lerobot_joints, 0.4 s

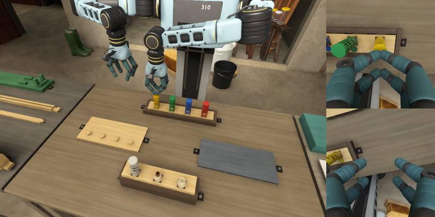R joints 99 76 -94 134 -85 92 -19, 345 -255 164, 0 0 -100, -22 -97 0, 44, tips 19 -30 131, 19 30 131, -19 30 131, -19 -30 131. L joints 98 -4 -102 92 -83 77 5, 347 -111 109, 2 -1 -100, 1 -100 1, 0, tips 18 5 129, 19 -6 129, -19 -6 130, -19 6 130. Torso joints 671. Base. Camera 946 75 598, -70 -19 -69, -25 97 -1
{"right_j1.pos": 98.9, "right_j2.pos": 76.5, "right_j3.pos": -93.7, "right_j4.pos": 134.5, "right_j5.pos": -85.2, "right_j6.pos": 92.2, "right_j7.pos": -19.2, "right_grip.pos": 40, "right_thumb_x.pos": 18.6, "right_thumb_y.pos": -30.2, "right_thumb_z.pos": 130.8, "right_index_x.pos": 18.6, "right_index_y.pos": 30.3, "right_index_z.pos": 131.0, "right_middle_x.pos": -18.6, "right_middle_y.pos": 29.7, "right_middle_z.pos": 131.3, "right_ring_x.pos": -18.6, "right_ring_y.pos": -29.7, "right_ring_z.pos": 130.9, "left_j1.pos": 98.4, "left_j2.pos": -3.9, "left_j3.pos": -102.1, "left_j4.pos": 92.3, "left_j5.pos": -82.8, "left_j6.pos": 76.7, "left_j7.pos": 5.0, "left_grip.pos": 0, "left_thumb_x.pos": 18.5, "left_thumb_y.pos": 5.3, "left_thumb_z.pos": 129.4, "left_index_x.pos": 18.6, "left_index_y.pos": -6.4, "left_index_z.pos": 129.3, "left_middle_x.pos": -18.6, "left_middle_y.pos": -5.6, "left_middle_z.pos": 130.0, "left_ring_x.pos": -18.6, "left_ring_y.pos": 5.8, "left_ring_z.pos": 129.9, "t1.pos": 670.6, "forward.pos": 0.0, "left.pos": 0.0, "turn_left.pos": 0.0}

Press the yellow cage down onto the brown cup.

{"right_j1.pos": 99.1, "right_j2.pos": 76.3, "right_j3.pos": -93.6, "right_j4.pos": 134.3, "right_j5.pos": -84.9, "right_j6.pos": 92.4, "right_j7.pos": -19.2, "right_grip.pos": 39, "right_thumb_x.pos": 18.6, "right_thumb_y.pos": -30.0, "right_thumb_z.pos": 130.8, "right_index_x.pos": 18.6, "right_index_y.pos": 30.4, "right_index_z.pos": 131.2, "right_middle_x.pos": -18.6, "right_middle_y.pos": 29.3, "right_middle_z.pos": 131.1, "right_ring_x.pos": -18.6, "right_ring_y.pos": -29.6, "right_ring_z.pos": 130.9, "left_j1.pos": 99.2, "left_j2.pos": -3.7, "left_j3.pos": -100.8, "left_j4.pos": 92.0, "left_j5.pos": -81.0, "left_j6.pos": 78.4, "left_j7.pos": 4.3, "left_grip.pos": 0, "left_thumb_x.pos": 18.4, "left_thumb_y.pos": -3.7, "left_thumb_z.pos": 126.5, "left_index_x.pos": 18.6, "left_index_y.pos": 9.6, "left_index_z.pos": 123.3, "left_middle_x.pos": -18.6, "left_middle_y.pos": 6.5, "left_middle_z.pos": 124.2, "left_ring_x.pos": -18.6, "left_ring_y.pos": -6.3, "left_ring_z.pos": 124.1, "t1.pos": 669.0, "forward.pos": -0.2, "left.pos": -0.2, "turn_left.pos": 0.0}
